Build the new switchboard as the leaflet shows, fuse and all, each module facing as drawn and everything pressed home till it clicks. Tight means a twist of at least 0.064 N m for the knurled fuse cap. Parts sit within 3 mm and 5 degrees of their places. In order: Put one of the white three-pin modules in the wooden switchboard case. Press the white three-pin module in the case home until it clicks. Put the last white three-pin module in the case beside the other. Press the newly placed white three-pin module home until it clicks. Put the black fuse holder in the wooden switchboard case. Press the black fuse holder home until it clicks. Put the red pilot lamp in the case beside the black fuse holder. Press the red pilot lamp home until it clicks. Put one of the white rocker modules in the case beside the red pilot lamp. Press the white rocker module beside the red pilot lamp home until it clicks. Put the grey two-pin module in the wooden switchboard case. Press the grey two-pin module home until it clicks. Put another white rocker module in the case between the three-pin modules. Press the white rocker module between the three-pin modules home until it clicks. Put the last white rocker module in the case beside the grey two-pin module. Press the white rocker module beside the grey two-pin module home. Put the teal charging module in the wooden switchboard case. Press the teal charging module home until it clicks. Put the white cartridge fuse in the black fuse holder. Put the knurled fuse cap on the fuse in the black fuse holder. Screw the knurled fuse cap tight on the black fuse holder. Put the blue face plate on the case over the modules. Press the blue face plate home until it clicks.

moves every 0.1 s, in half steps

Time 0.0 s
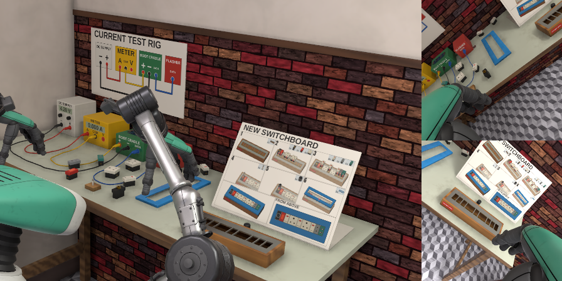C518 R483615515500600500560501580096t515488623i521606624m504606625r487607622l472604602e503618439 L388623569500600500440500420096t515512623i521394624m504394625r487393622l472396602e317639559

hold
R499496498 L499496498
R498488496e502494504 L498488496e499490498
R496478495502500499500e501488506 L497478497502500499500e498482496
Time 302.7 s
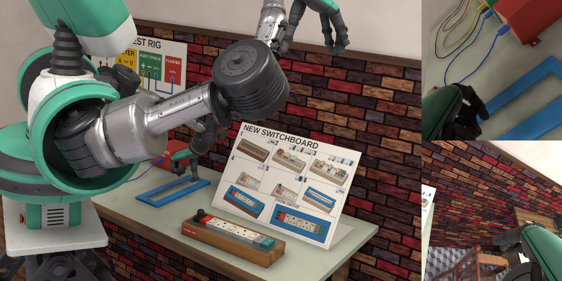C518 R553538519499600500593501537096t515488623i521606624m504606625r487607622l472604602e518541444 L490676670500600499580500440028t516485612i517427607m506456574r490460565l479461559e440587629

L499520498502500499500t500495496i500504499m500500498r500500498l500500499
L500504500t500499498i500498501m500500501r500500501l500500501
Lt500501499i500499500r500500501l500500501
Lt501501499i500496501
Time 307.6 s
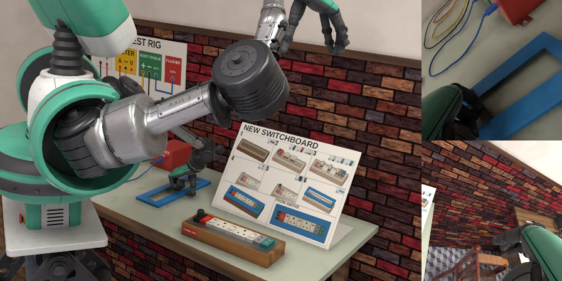C518 R553538519499600500593501537096t515488623i521606624m504606625r487607622l472604602e518541444 L489690669501600500580499439012t517473607i518435608m506456564r490459557l478459552e444595626

L500498500
L500492500
L500486500501500502500t500492496m500500499r499499499
L498480501
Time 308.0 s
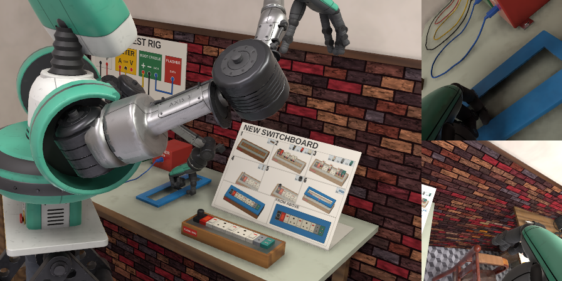C518 R553538519499600500593501537096t515488623i521606624m504606625r487607622l472604602e518541444 L489688669500600500580500439013t517473607i518435608m506455563r490458556l478459551e443594626

L499462498
L499436498
L499414496
L498402494500502500500
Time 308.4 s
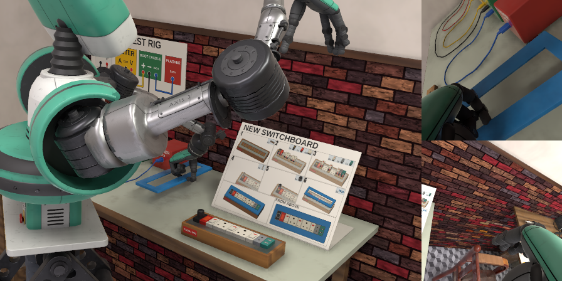C518 R553538519499600500593501537096t515488623i521606624m504606625r487607622l472604602e518541444 L489674669500600500579500439013t517473607i518435608m506455563r490458556l478459551e438587630

L486412475500510500500e450450524
L469432448498518501500
L453460427497526500500
L449482415499530498500
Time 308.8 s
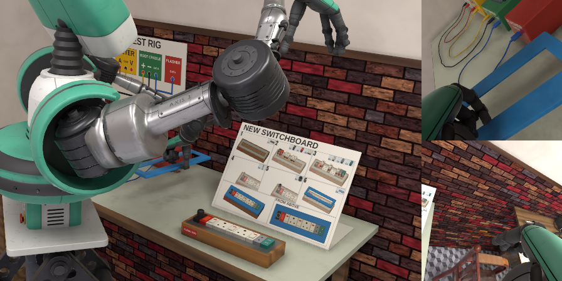C518 R553538519499600500593501537096t515488623i521606624m504606625r487607622l472604602e518541444 L484661659501600500572499430013t517473607i518435608m506455562r490458556l478459551e424579635

L453496408499534498500
L464500402497536500500
L484502401494540500500
L507502400494544500500e498496501
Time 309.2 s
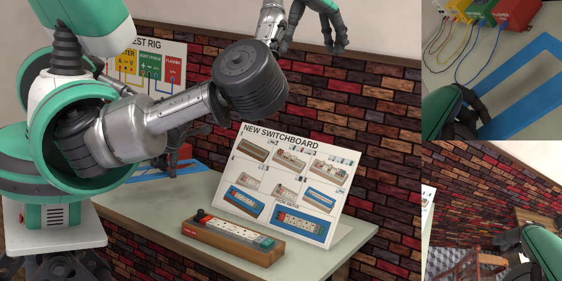C518 R553538519499600500593501537096t515488623i521606624m504606625r487607622l472604602e518541444 L477661636502600498546497412013t517473607i518435608m506455562r490458556l478459551e412578635

L529500404496546498500e530496498
L548500412497546500500
L561500417496546501500
L565500419494546500500
